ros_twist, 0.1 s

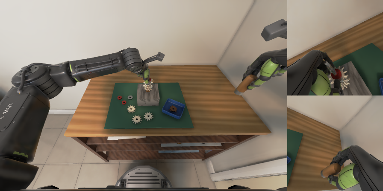R 370 -360 1110, 0 1 -100, 91 -41 0, 19, tips 15 28 124, 23 65 126, 5 60 124, -10 43 56, -22 42 51. L 555 -28 963, 0 -27 -96, -100 0 0, 18, tips 17 -24 107, 17 -70 108, 6 -43 74, -10 -41 66, -22 -40 58. Base. Head 0 49. Camera 101 -2 1350, 66 0 -75, 0 -100 0

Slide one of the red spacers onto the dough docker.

right_twist: {linear: {x: 0.000, y: 0.000, z: 0.000}, angular: {x: 0.00, y: 0.00, z: 0.00}}
right_gripper: {position: 0.004}
right_thumb: {thumb_x: 0.000, thumb_y: 0.000, thumb_z: 0.000}
right_index: {index_x: 0.000, index_y: 0.000, index_z: 0.000}
right_middle: {middle_x: 0.000, middle_y: 0.000, middle_z: 0.000}
right_ring: {ring_x: 0.000, ring_y: 0.000, ring_z: 0.000}
right_little: {little_x: 0.000, little_y: 0.000, little_z: 0.000}
left_twist: {linear: {x: 0.000, y: 0.000, z: 0.029}, angular: {x: 0.00, y: 0.00, z: 0.00}}
left_gripper: {position: 0.018}
left_thumb: {thumb_x: 0.000, thumb_y: 0.000, thumb_z: 0.000}
left_index: {index_x: 0.000, index_y: 0.000, index_z: 0.000}
left_middle: {middle_x: 0.000, middle_y: 0.000, middle_z: 0.000}
left_ring: {ring_x: 0.000, ring_y: 0.000, ring_z: 0.000}
left_little: {little_x: 0.000, little_y: 0.000, little_z: 0.000}
cmd_vel: {linear: {x: 0.000, y: 0.000}, angular: {z: 0.00}}
head: {pan: 0.00, tilt: 0.00}
